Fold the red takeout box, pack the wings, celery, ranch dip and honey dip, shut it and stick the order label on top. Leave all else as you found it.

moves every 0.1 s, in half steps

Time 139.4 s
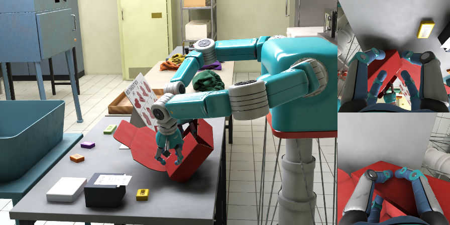C516 R512656696522597498564484425010t500489622i512500622m500512622r488500623e536575753 L494639599503591542425530441045t500529623i529500623m500471623r471500623e547574531

hold
R500498500501500504500
hold
hold
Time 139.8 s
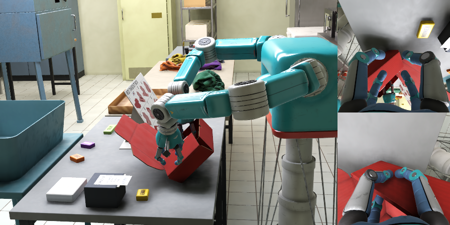C516 R511657696516599499565489425010t500489622i512500622m500512622r488500623e537574754 L494639599503591542425530441045t500529623i529500623m500471623r471500623e547574531

R496502501503502516500e500486500
R490506501503502531500
R488508502503500534500
R488510502503500534500
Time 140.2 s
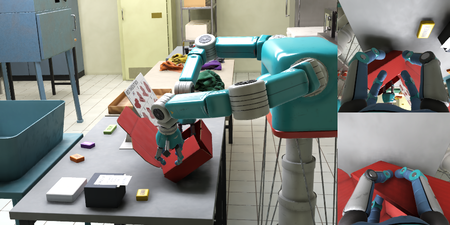C516 R509658697498600500566501425010t500489622i512500622m500512622r488500623e537571755 L495639599503591542425530441045t500529623i529500623m500471623r471500623e547574531

R486512502503500534500
R486512502503500534500
R486514502504502533500
R484514500502502533500
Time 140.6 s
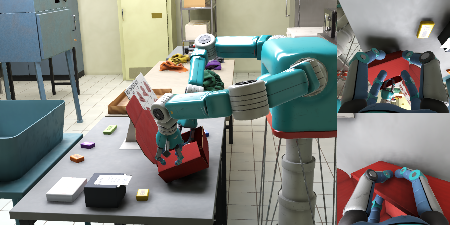C516 R505661697472596502563520425010t500489622i512500622m500512622r488500622e537571755 L494639599503591542425530441045t500529623i529500623m500471623r471500623e547574531

R483516501502500533500t500526480r538500462e497516490
R482518500503500534500e497522490
R480518501503500534500
R483518501503500531500
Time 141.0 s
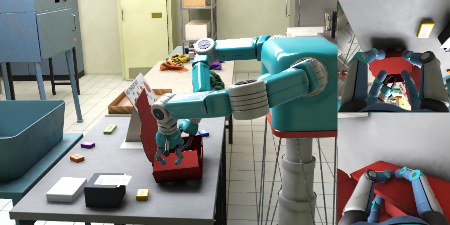C516 R501664697451587503557534425010t500489622i512500622m500512622r488500622e537577753 L494639599503591542425530441045t500529623i529500623m500471623r471500623e547574531

R492510499501500520500
hold
hold
R500498500 L501522536523500499500
